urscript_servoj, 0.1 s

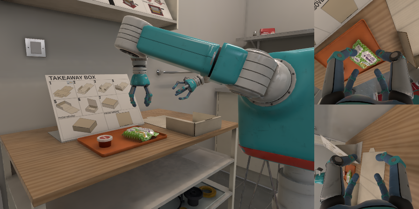R joints 86 46 -75 56 140 -41 144, 711 -137 147, 44 76 -49, -53 -22 -82, 60, tips 0 -37 123, 36 0 123, 0 36 123, -37 0 123. L joints 106 58 -92 81 -69 84 -33, 546 254 142, 1 -1 -100, 26 -97 1, 60, tips 0 36 123, 37 0 123, 0 -37 123, -36 0 123. Torso joints 331. Base. Camera -182 758 275, 76 -63 -16, -64 -77 0
servoj([1.4974, 0.8052, -1.3099, 0.9712, 2.4465, -0.7129, 2.5110]) # right
rq_move(134) # right
set_thumb([0.000, -0.037, 0.123]) # right
set_index([0.036, 0.000, 0.123]) # right
set_middle([0.000, 0.036, 0.123]) # right
set_ring([-0.037, 0.000, 0.123]) # right
servoj([1.8481, 1.0183, -1.6084, 1.4224, -1.2082, 1.4729, -0.5724]) # left
rq_move(134) # left
set_thumb([0.000, 0.036, 0.123]) # left
set_index([0.037, 0.000, 0.123]) # left
set_middle([0.000, -0.037, 0.123]) # left
set_ring([-0.036, 0.000, 0.123]) # left
set_torso([0.331])
set_base([0.000, 0.000, 0.0000])

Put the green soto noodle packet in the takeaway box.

servoj([1.4983, 0.8149, -1.3123, 0.9894, 2.4442, -0.7045, 2.5177]) # right
rq_move(133) # right
set_thumb([0.000, -0.036, 0.123]) # right
set_middle([0.000, 0.037, 0.124]) # right
servoj([1.8508, 1.0251, -1.6079, 1.4350, -1.2089, 1.4717, -0.5658]) # left
set_thumb([0.000, 0.037, 0.124]) # left
set_ring([-0.037, 0.000, 0.123]) # left
set_base([0.030, 0.000, 0.0000])
